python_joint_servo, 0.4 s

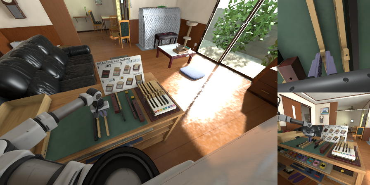R joints -66 93 104 114 93 76 131, 674 79 45, 0 0 -100, -1 100 0, 11. Torso joints 627. Base. Camera 245 -29 660, 65 -25 -72, -37 -93 0
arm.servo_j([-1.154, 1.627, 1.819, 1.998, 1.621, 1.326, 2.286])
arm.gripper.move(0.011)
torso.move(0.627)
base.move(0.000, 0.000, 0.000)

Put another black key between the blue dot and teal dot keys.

arm.servo_j([-1.154, 1.672, 1.757, 2.016, 1.557, 1.364, 2.183])
arm.gripper.move(0.000)
